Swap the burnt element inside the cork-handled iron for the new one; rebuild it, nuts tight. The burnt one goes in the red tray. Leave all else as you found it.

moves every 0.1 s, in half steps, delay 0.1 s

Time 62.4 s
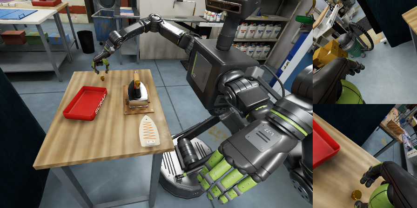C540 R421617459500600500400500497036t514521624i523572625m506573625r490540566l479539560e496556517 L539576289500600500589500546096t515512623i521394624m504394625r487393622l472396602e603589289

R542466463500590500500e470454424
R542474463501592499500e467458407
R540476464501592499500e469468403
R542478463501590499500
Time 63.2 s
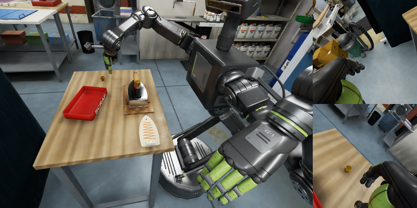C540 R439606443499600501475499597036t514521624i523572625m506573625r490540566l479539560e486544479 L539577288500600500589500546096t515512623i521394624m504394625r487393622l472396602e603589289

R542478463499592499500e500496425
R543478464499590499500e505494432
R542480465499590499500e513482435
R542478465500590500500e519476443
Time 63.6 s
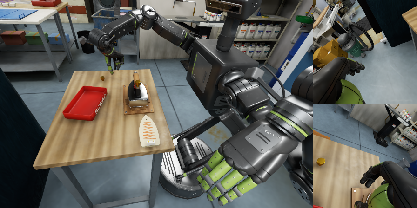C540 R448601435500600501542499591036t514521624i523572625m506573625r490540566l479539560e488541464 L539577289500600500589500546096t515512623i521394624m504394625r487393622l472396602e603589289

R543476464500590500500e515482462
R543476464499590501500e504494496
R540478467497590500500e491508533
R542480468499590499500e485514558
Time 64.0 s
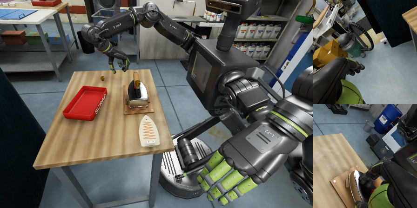C540 R457597426499600501589500545036t514521624i523572625m506573625r490540566l479539560e489539462 L539577288500600500589500546096t515512623i521394624m504394625r487393622l472396602e603589289

R543480467499590499500e493504565
R543478464497592500500
R543478464497592500500e515476570
R543476464497592500500e522472575
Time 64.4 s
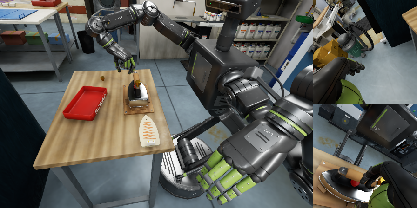C540 R466592419500600501598500478036t514521624i523572625m506573625r490540566l479539560e490536477 L539577289500600500589500546096t515512623i521394624m504394625r487393622l472396602e603589289

R542476465497590500500e527474576
R542478465499592501500e537468572
R543480464499592501500
R542486465497588500500e552456544
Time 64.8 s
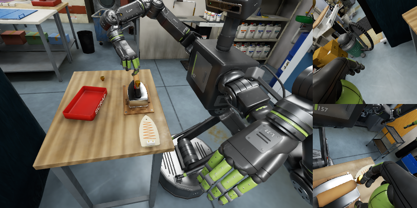C540 R475588411500600502562501422036t514521624i523572625m506573625r490540566l479539560e498528490 L539577289500600500589500546096t515512623i521394624m504394625r487393622l472396602e603589289

R538496470496576501500e547460529
R528508477497560503500
R515508490499534501500
R504502499
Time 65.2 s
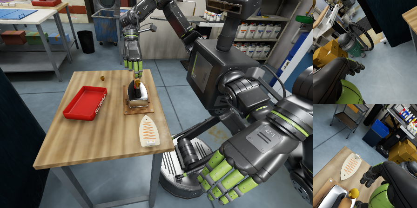C540 R482588404500600501516501401036t514521624i523572625m506573625r490540566l479539560e507520493 L539576289500600500589500546096t515512623i521394624m504394625r487393622l472396602e603589289

hold
hold
hold
hold
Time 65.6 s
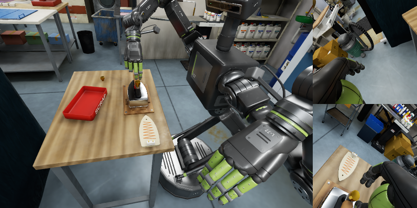C540 R482588404500600501514501401036t514521624i523572625m506573625r490540566l479539560e507520493 L539577289500600500589500546096t515512623i521394624m504394625r487393622l472396602e603589289

R501520501
R500538503
R499540501
R499530501
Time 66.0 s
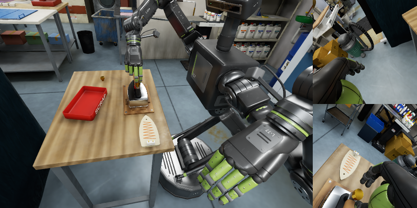C540 R482595404500600501514501401036t514521624i523572625m506573625r490540566l479539560e505522493 L539577289500600500589500546096t515512623i521394624m504394625r487393622l472396602e603589289

R500522503499500501500
R500514503
hold
R501502501
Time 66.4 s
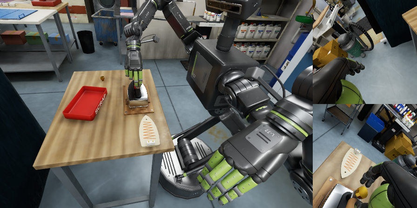C540 R482598404500600500514500401036t514521624i523572625m506573625r490540566l479539560e504523493 L539577289500600500589500546096t515512623i521394624m504394625r487393622l472396602e603589289

hold
hold
Rt501506500i500495500m500494500
Rt501512500i500489500m500488500
R500498503t500511500i500489500m500489500
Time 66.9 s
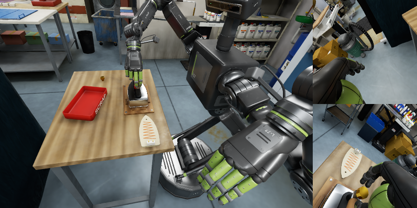C540 R482598404500600500514500401030t515524624i523569625m506569625r490540566l479539560e504523492 L539577289500600500589500546096t515512623i521394624m504394625r487393622l472396602e603589289

Rt500506499i500497500m500497499r500500499l500500499
Rt501513496i499497498m499496497r500500497l500500498
Rt502522492i499493497m499491495l501500497
Rt502522492i499491497r500500497
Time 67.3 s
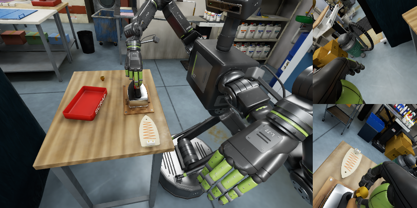C540 R482598404500600500514500401019t515530624i523564625m506564625r490540564l479539558e504523493 L539577289500600500589500546096t515512623i521394624m504394625r487393622l472396602e603589289

Rt502523492i499489497m500488496r500500497l501500497
Rt502522492m500488495r500500497
Rr500500497l500500498
Rr500500497l500500498
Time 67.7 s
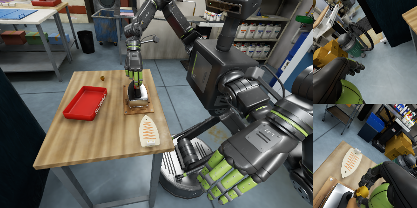C540 R482598404500600500514500401018t516530624i524562625m506564625r490540561l479539555e504523493 L539577289500600500589500546096t515512623i521394624m504394625r487393622l472396602e603589289

R501498501500496500500
R501498501500484500500r500501498l500501498
R499498501500470500500
R499498501500456500500
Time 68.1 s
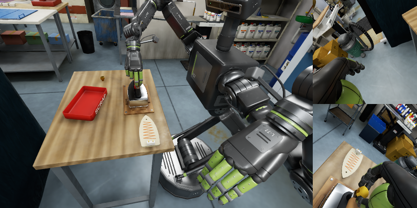C540 R482598404500600500522500402018t516530624i524562625m506564625r491541558l479540553e501526493 L539577289500600500589500546096t515512623i521394624m504394625r487393622l472396602e603589289

R501498501500446500500m499489496r499501499l500501499
R501498501500442500500
R500498500500438500500
R500498500500434500500r500501499l500501499
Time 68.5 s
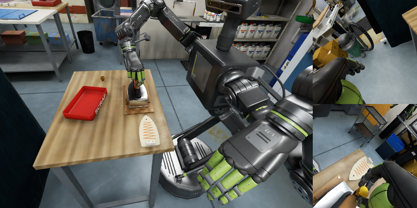C540 R482598404500600500558501419018t516531624i524563625m506563625r490542557l478541552e493535488 L539577289500600500589500546096t515512623i521394624m504394625r487393622l472396602e603589289

R501498501500438500500
R501498501500462500500
R501498501500482500500
R501498501500474500500t499523492r500501500
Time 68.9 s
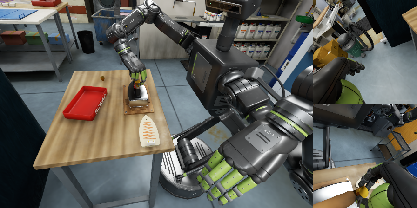C540 R482598404500600500583500444017t517530624i524563625m506563625r490542556l478542551e489539482 L539577288500600500589500546096t515512623i521394624m504394625r487393622l472396602e603589289

R501498501500460500500
R501498501500470500500
hold
R501498501
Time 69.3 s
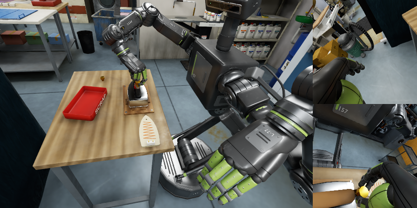C540 R482598404500600500593500463017t516531624i524563625m506563625r490543556l478542551e487541477 L539577288500600500589500546096t515512623i521394624m504394625r487393622l472396602e603589289

hold
R501498501500496500500t499522492m500490496
R501498501500476500500t499520493i498491497m500491496
R500498500501452501500t499519493i498492497
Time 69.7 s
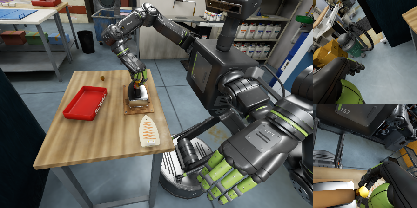C540 R482598404500600500595500470018t516530624i524563625m506563625r490543556l478542551e487542475 L539576289500600500589500546096t515512623i521394624m504394625r487393622l472396602e603589289

R500498500501424501500t499518494m500492497e495512431
R501498501500400500500
R501498501500388500500t498517495
R503498500500388500500t498516495i499492498e512504428
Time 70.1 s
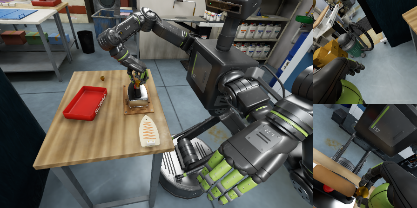C540 R481598404500600500593500536018t516531624i524563625m506564625r490543556l478542551e486545460 L539577288500600500589500546096t515512623i521394624m504394625r487393622l472396602e603589289

R503498500501386501500e529476433
R503498500501386501500e539454446
R504498501501388501500e532458467
R503498503500388500500
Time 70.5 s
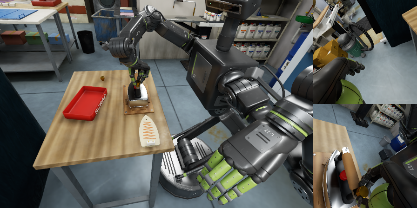C540 R481598404500600500536500593018t516530624i524563625m506564625r490543556l478542551e492538450 L539577288500600500589500546096t515512623i521394624m504394625r487393622l472396602e603589289

R503498503500388500500e519470507
R503498503500388500500e540440511
R503498503501386501500e541434526
R503498503501386501500
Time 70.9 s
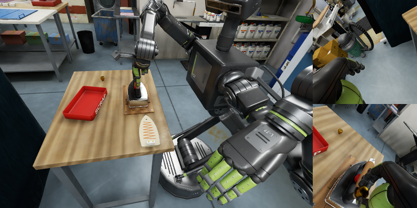C540 R482598404500600500454500589018t515530624i524563625m506564625r490543556l478542551e499528454 L539577288500600500589500546096t515512623i521394624m504394625r487393622l472396602e603589289

R501498504500388500500
R501498504499388499500i498493498
R501498504500386500500
R501498504499388501500
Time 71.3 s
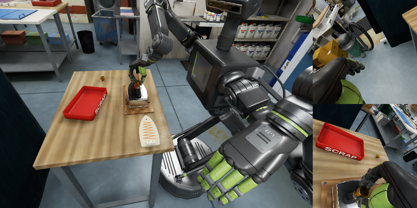C540 R482598404500600501403500525018t515530624i524563625m506564625r490543556l478542551e496527471 L539577289500600500589500546096t515512623i521394624m504394625r487393622l472396602e603589289

R501498504497388500500
R501498504499388499500
R501498504500394500500e490554599
R500498503499400501500
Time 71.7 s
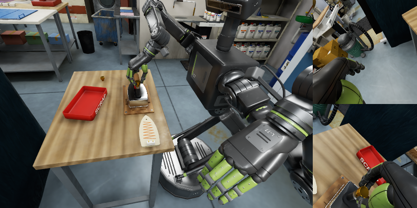C540 R482598404500600501415501447018t515530624i523563625m506564625r490543556l478542551e493537493 L539576289500600500589500546096t515512623i521394624m504394625r487393622l472396602e603589289

R500498503499414501500
R499498504497432500500
R497498503497458500500
hold
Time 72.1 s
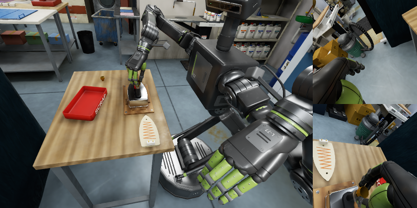C540 R482598404500600500452500412018t515530624i523563625m506564625r490543556l478542551e491547503 L539577289500600500589500546096t515512623i521394624m504394625r487393622l472396602e603589289

hold
R499498501500502500500t500514496m500493497
R499498501500506500500t500507498i500497499m500497499
R499498501500518500500t500499500i500501500m500501500e504482490
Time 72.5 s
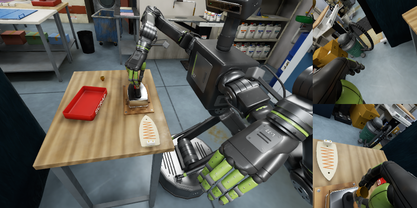C540 R482598404500600500451500413019t514530624i524563625m506564625r490543556l478542551e491547503 L539577289500600500589500546096t515512623i521394624m504394625r487393622l472396602e603589289

R499498501500534500500t500498500i500503500m500503500
R500500503500552500500t500496500i500505500m500504500
R501500501500568500500t501495500i500506500m500505500r500499502l500499501
R501498501501588499500r500500504l501498505e509440425
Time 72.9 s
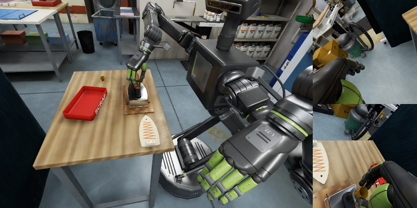C540 R482598404500600500424500436028t514525624i524568625m506568626r490543557l478541551e492540497 L539577289500600500589500546096t515512623i521394624m504394625r487393622l472396602e603589289

R501498501501604499500r500499504l500499504
R500498500500612500500r500497504l500499503
R500498500500614500500r500497504l500500502e516458385
R500498503500612500500
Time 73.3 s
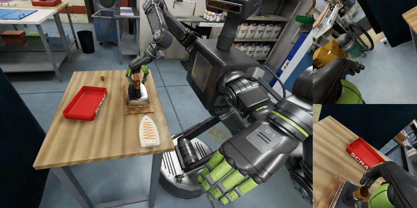C540 R482598404500600500401500510033t515523624i524570625m506570626r490540562l478540556e495529475 L539577288500600500589500546096t515512623i521394624m504394625r487393622l472396602e603589289

R500500503500612500500r500500502l501500502
R500500503501612499500r500500502e514498408
R500500503501610499500l500500502
R499498501500612500500r500501502
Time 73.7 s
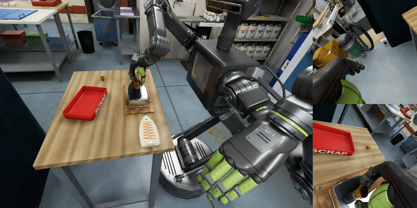C540 R482598404500600500441500581033t515523624i524570625m506570626r490539565l479540558e498528456 L539577289500600500589500546096t515512623i521394624m504394625r487393622l472396602e603589289

R499500501500612500500e474552455
R500500503500610500500e466560472
R499502504500608500500l501499501
R499500504500610500500
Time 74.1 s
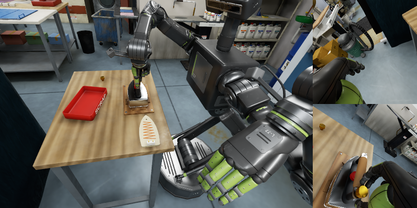C540 R482598404500600500520500598033t515523624i524570625m506570626r490540566l478539559e493537450 L539577289500600500589500546096t515512623i521394624m504394625r487393622l472396602e603589289

R500498503500610500500
R500498503500610500500
R501498504500612500500
R501498504499612501500
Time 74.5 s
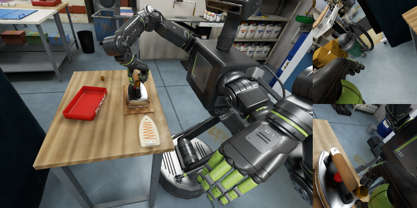C540 R482598404500600501586500550033t515523624i524570625m506570626r490540566l479539560e490540455 L539577288500600500589500546096t515512623i521394624m504394625r487393622l472396602e603589289

R501500504499610501500e496484571
R501498504500610500500e497490586
R503498503499612499500
R503498503497610500500
